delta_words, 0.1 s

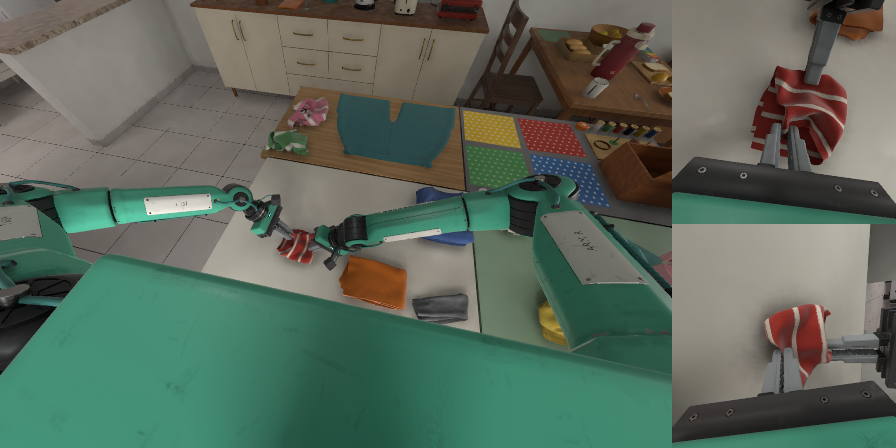R -75 671 323, -63 76 14, -75 -65 16, 2. L -161 665 371, 56 82 -12, -21 0 -98, 10. Base. Head 12 58. Camera 1502, 0 85 53, 100 0 0

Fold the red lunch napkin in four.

R close 2 L left 1 up 6 away 1 close 4 B500500500
